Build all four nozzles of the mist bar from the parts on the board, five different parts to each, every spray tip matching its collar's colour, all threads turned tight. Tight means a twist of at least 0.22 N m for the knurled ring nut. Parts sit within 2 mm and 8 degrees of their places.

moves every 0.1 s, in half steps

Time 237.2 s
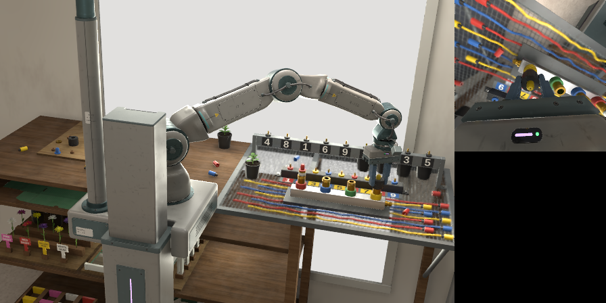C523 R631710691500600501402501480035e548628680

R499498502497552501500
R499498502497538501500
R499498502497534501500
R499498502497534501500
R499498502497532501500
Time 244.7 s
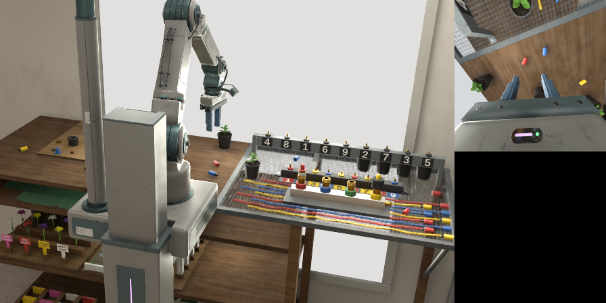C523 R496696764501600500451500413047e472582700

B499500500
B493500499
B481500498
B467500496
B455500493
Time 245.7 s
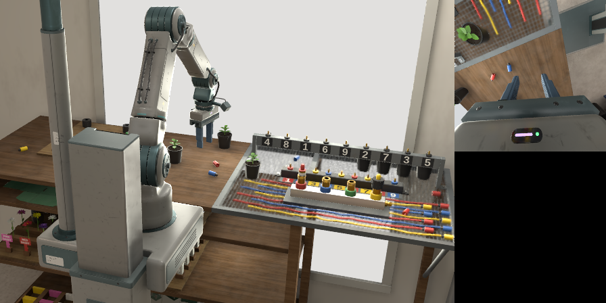C523 R489695722501600500448501414047e464582662

B445501494
B454500496
B466500498
B480500499
B493500500
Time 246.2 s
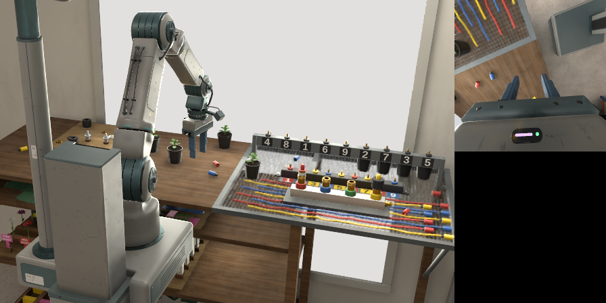C523 R485695704501600500447501415047e459582641

B501500507
B504500518
B506500531
R496500500500498500500 B508501542
B510501551
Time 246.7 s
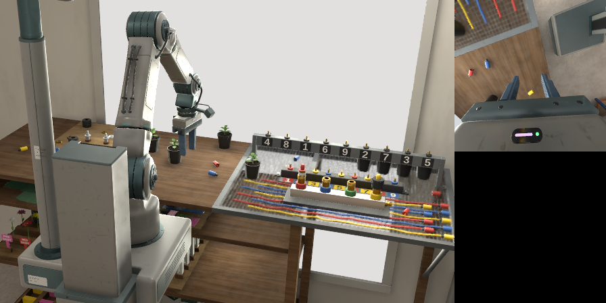C523 R473696710500600500456500410047e455582644

B511501559
B512501566
B514501572
B515501577
B516502580
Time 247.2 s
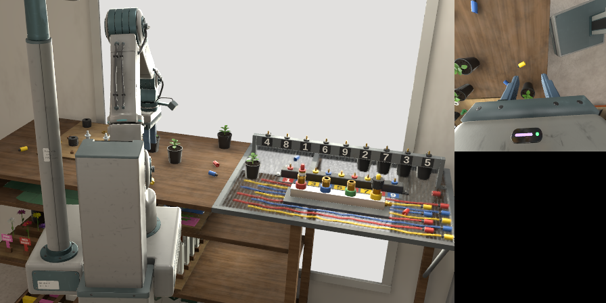C523 R444696720500600500477500403047e439582652

R498500499 B516502583
B516502583
B516502581
B515502578
B514502574
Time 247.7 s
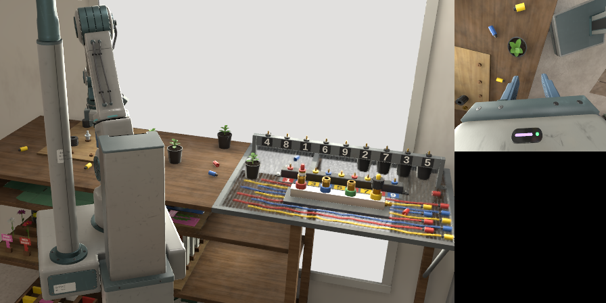C523 R402696721500600500507500400047e417582655

B513501568
B512501561
R502500501 B511501553
B509501545
R502498501 B507501535
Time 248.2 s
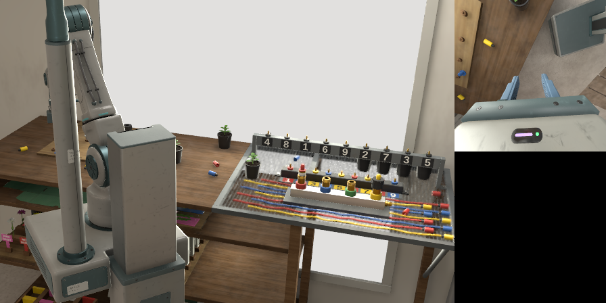C523 R371696714500600500530500404047e402582653

B504501524
B502501513
R504500501 B501501501
B505501487
B510501472
